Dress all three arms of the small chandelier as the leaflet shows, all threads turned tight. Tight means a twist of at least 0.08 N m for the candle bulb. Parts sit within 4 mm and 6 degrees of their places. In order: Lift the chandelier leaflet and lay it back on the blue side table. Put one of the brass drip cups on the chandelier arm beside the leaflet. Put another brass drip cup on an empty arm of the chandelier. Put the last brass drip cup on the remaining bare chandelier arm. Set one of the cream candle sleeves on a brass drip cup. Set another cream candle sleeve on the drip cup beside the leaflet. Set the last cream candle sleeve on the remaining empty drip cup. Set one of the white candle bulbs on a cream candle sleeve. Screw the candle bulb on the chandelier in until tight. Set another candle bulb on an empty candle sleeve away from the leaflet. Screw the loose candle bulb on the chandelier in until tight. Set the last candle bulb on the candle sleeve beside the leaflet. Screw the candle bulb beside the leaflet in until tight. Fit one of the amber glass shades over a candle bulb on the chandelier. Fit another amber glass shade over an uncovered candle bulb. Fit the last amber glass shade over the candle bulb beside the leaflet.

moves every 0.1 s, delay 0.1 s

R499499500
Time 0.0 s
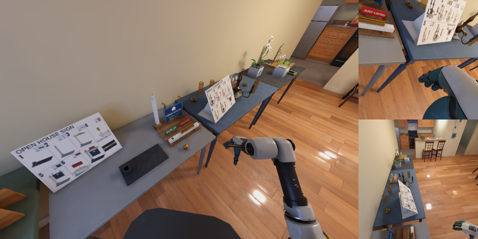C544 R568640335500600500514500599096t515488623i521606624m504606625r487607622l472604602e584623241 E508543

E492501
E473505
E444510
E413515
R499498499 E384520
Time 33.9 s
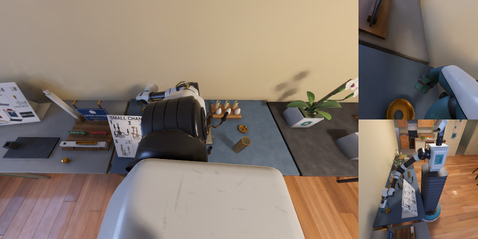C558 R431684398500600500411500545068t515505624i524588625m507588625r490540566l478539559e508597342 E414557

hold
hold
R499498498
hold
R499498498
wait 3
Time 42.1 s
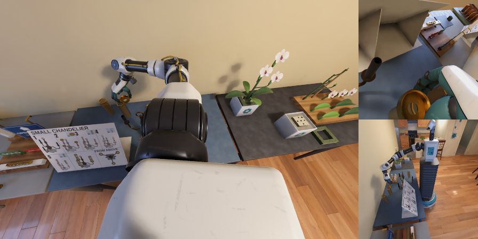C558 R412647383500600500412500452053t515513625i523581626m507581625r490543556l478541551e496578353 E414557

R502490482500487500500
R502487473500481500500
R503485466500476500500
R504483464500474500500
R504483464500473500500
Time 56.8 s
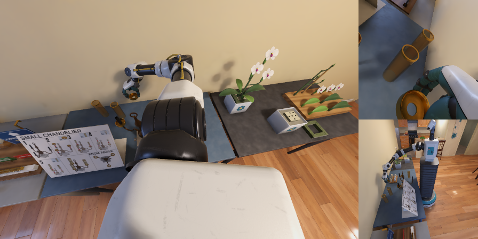C558 R421657397501600500400501497053t516511624i524580625m507579626r490543556l478542551e500575354 E414557

B461516435
B463515436
B467514443
B475511456
B485506474
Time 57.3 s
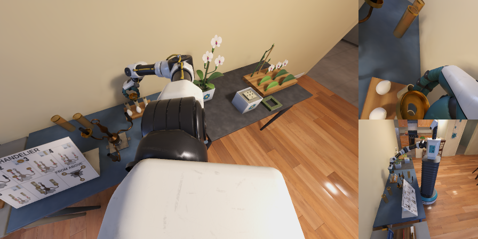C558 R419656398499600500400499497053t516511625i524580625m507579625r490543556l478542551e495575355 E414557

B495502490
hold
hold
hold
hold
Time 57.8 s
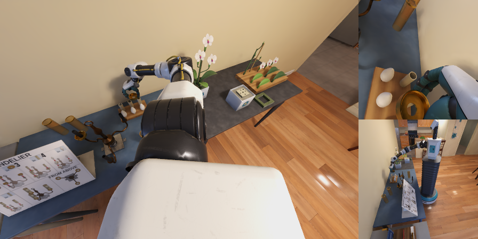C558 R420657398500600499400500497053t516511625i524580625m507579625r490543556l478542551e502576353 E414557

hold
hold
hold
Rt499516498
hold
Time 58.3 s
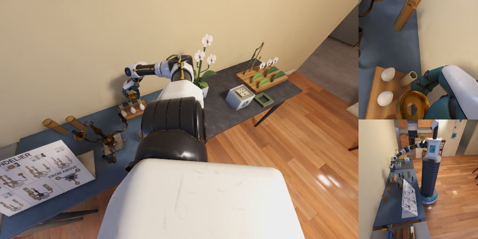C558 R419656398500600500400500497053t516511625i524580625m507579625r490543556l478542551e500576354 E414557

R500498498
E512500
E538500
E573500
Rt502516498 E602500
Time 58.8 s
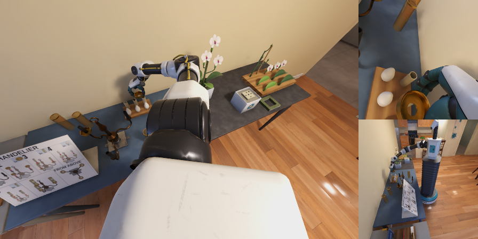C558 R434656404500600500400500506053t514511624i524580625m507579625r490543556l478542551e511576353 E419557

E618500
E616500
E597500
E562500
hold
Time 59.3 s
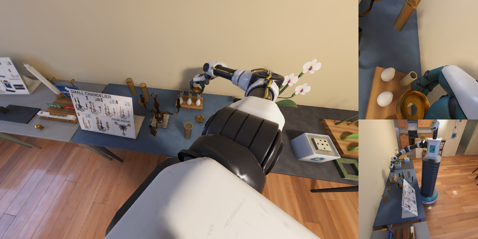C558 R542656410500600500421500561053t515511624i524580625m507579625r490543556l478542551e577576324 E453557

hold
hold
hold
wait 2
R493494495500495500500
R486490490500490500500
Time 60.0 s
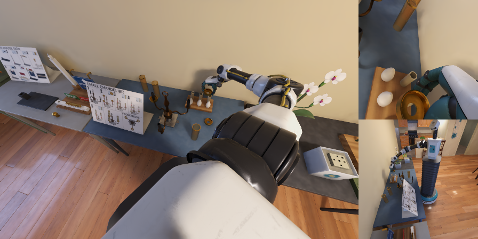C558 R550656408500600500423500564053t515511624i524580625m507579625r490543556l478542551e581576321 E456557

R477484485500484500500
R470480480500478499500
R465477478500474500500
R464476477500473500500
R464476477500473500500
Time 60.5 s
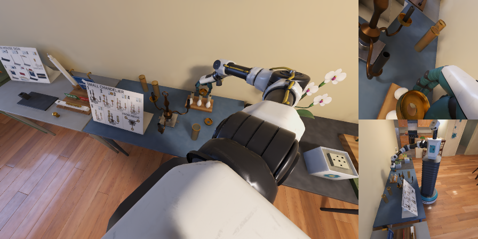C558 R535648399500600500405500532053t515511624i524580625m507579625r490543556l478542551e581569323 E456557

R463476477500473500500
R464477478499474500500
R467479479499476500500
R474483483500481501500
R482488488500487500500
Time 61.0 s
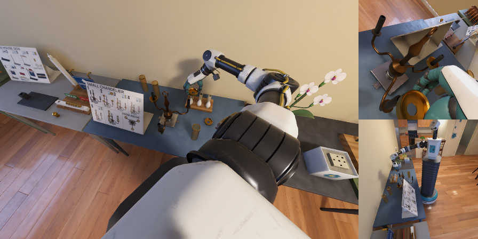C558 R517637388500600500401500485053t515511624i524580625m507579625r490543556l478542551e576577325 E456557

R491493494500493500500
R497497497
hold
hold
R499506499
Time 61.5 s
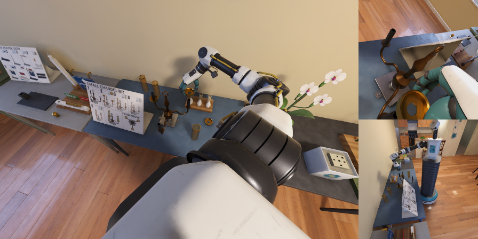C558 R514635386500600501403500476053t515511624i524580625m507579625r490543556l478542551e574579325 E456557

R499515499
R499523499
R499527499
R499530499
R499530499
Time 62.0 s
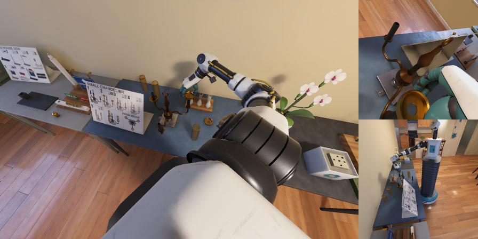C558 R514646386500600500403500476053t515511624i524580625m507579625r490543556l478542551e569589323 E456557

R499530498
R499529498
R499528499
R499527499
R499521499
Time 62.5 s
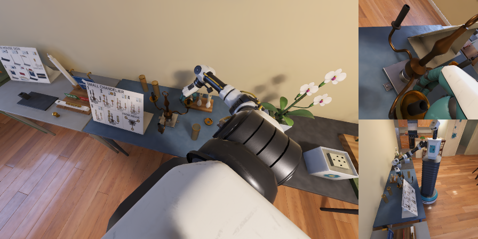C558 R514663387500600500403500476053t515511624i524580625m507579625r490543556l478542551e560599321 E456557

R499514499
R499506499
hold
hold
Rt500512499i499495500m500494499
